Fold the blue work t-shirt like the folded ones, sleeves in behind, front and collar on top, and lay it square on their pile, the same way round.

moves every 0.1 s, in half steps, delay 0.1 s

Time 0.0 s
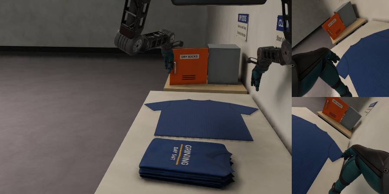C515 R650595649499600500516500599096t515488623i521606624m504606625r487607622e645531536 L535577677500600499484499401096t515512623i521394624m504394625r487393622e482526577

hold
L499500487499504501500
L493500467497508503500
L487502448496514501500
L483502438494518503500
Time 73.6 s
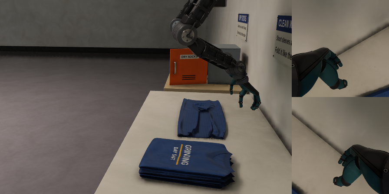C515 R636618632486599500599514495045t515517624i521576625m504577625r488577622e545520605 L639618695486599500401486504044t515482624i521424625m504424625r488423621e551519727

B500500557
B500500563
B500500568
B500500572
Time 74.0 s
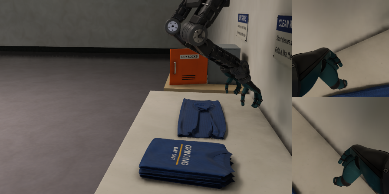C515 R641618641486599498598514512045t515517624i521576625m504577625r488577622e555520599 L633618704486599498402486488044t515482624i521424625m504424625r488423621e542519721

B500500576
B500500580
B500500583
B500500586
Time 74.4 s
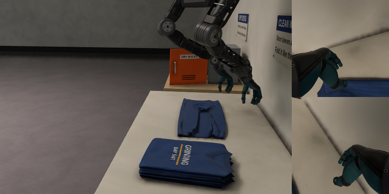C515 R645618654487599495593514533045t515517624i521576625m504577625r488577622e570520595 L624618714487599494407486467044t515482624i521424625m504424625r488423621e531519711

B500500588
B500500589
B500500590
B500500590
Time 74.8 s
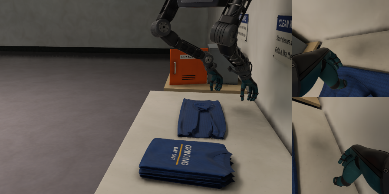C515 R646618670488599492582514555045t515517624i521576625m504577625r488577622e588520593 L611618722488599491418486445044t515482624i521424625m504424625r488423621e522519696

B500500590
B500500589
B500500588
B500500585
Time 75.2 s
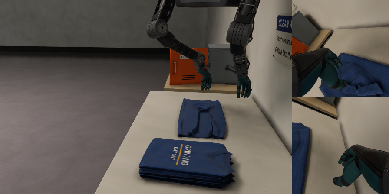C515 R643618686491599489566514574045t515517624i521576625m504577625r488577622e606520597 L596618727491599489435486426044t515482624i521424625m504424625r488423621e516519680

B500500582
B500500579
B500500576
B500500571
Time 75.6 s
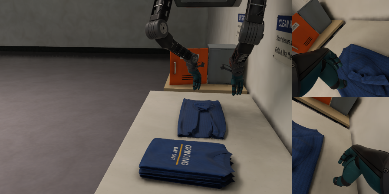C515 R637618699494599487547514587045t515517624i521576625m504577625r488577622e622520604 L582618728494599487454486413044t515482624i521424625m504424625r488423621e515519663

B500500566
B500500561
B500500556
B500500550
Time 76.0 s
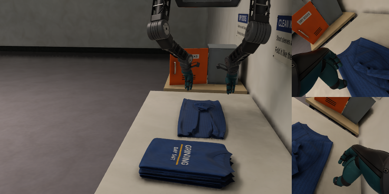C515 R630618708496599486530514594045t515517624i521576625m504577625r488577622e633520612 L570618727496599486470486406044t515482624i521424625m504424625r488423621e517519650

B500500543
B500500536
B500500529
B500500523
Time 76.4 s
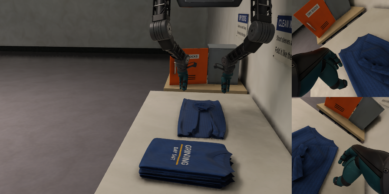C515 R625618713498599486519514597045t515517624i521576625m504577625r488577622e639520619 L563618725498599486482486403044t515482624i521424625m504424625r488423621e519519642

B500500515
B500500508
hold
hold
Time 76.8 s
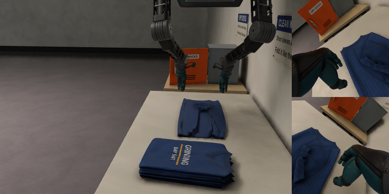C515 R623618714498599486515514598045t515517624i521576625m504577625r488577622e642520622 L561618724499599486486486402044t515482624i521424625m504424625r488423621e521519639

hold
B497500500
B491500501
B481500501
B471500500
B461501500
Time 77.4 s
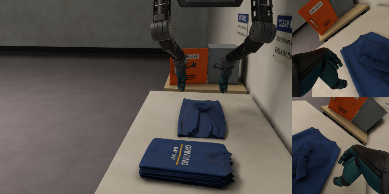C515 R622617712498599486515514598045t515517624i521576625m504577625r488577622e641520619 L560617721499599486486486402044t515482624i521424625m504424625r488423621e520519635

B453501500
B446500500
B440500500
B434501500
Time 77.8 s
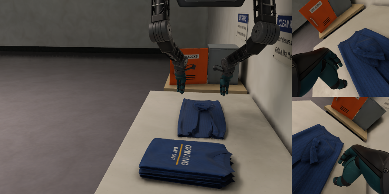C515 R619618693498599486515514598045t515517624i521576625m504577625r488577622e638520601 L557617703498599486486486402044t515482624i521424625m504424625r488423621e517519617

B430501500
B427500500
B426500500
B426501500
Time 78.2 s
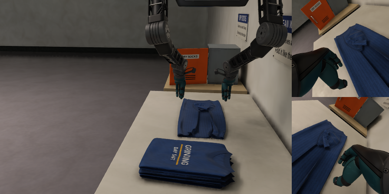C515 R615618666498599486515515598045t515517624i521576625m504577625r488577622e634520573 L553618675499599486486485402044t515482624i521424625m504424625r488423621e513519590

B428501500
B431500500
B435500500
B440501500
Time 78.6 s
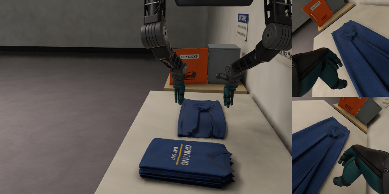C515 R610618636498599486515514598045t515517624i521576625m504577625r488577622e630520544 L549618645499599486486485402044t515482624i521424625m504424625r488423621e509519560

B446501500
B454500500
B463500500
B472500500
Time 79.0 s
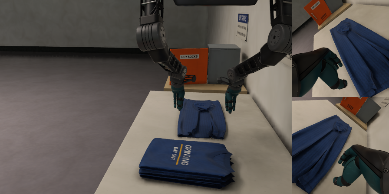C515 R607618614498599486515514598045t515517624i521576625m504577625r488577622e626520521 L545618623499599486486485402044t515482624i521424625m504424625r488423621e505519538

B481500500
B491500500
hold
hold
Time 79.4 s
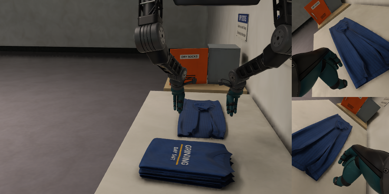C515 R606618605498599486515514598045t515517624i521576625m504577625r488577622e625520513 L544618614499599486486486402044t515482624i521424625m504424625r488423621e504519529

hold
hold
hold
R494510500503498500500t500497500i500504500m500503500r500504500e511504506 L504510499503502500500t500503500i500497500m500497500r500497500
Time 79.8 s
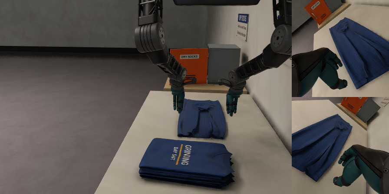C515 R606618606498599486515514598045t515517624i521576625m504577625r488577622e625520513 L544618615499599486486486402044t515482624i521424625m504424625r488423621e504519530

R486522500503496500500t500496500m500504500e521510513 L507522496504506499500t500504500i500496500m500496500r500496500e486508511
R479532499506494500500e524512518 L509532494504508499500e476512521
R473538499506492500500e518514521 L507538496507508499500e472514525
R473542499508490500500e513514524 L513542493507510499500e479514527
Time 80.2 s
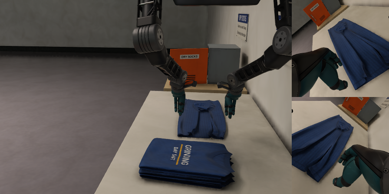C515 R603621606499599488513512598051t515514624i521580625m504580625r488581622e628522515 L545621614498599488482488402051t515486624i521420625m504420625r488420621e501520532

R472546500508490500500e507516527 L513546493507512499500e486516528
R472546500508490500500e503516528 L511546494507512499500e493514527
R470546499508492500500e499516530 L511546494508510497500e497514525
R473544499508492500500e496514530 L511542494508510497500e506512523
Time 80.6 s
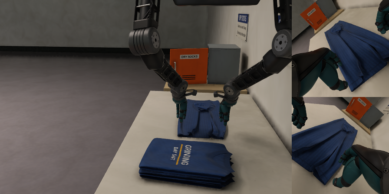C515 R597630606500600494506506600052t515513624i521580625m504581625r488581622e629525520 L547630613498600493475493403051t515486624i521420625m504420625r488419621e499523537

R473540499507492501500e496514530 L510540493507510499500e518510516
R476534499506492500500e499512530 L510534496507508499500e530506510
R482528499504494499500e504512527 L510528496504506499500e531504506
R489516500503496500500 L506516497e520502503
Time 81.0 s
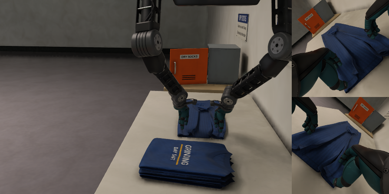C515 R592639606500600499500501600052t515513624i521580625m504581625r488581622e629527526 L549639613500600499469499405051t515486624i521420625m504420625r488419621e502525541

L501506499
hold
hold
hold
hold
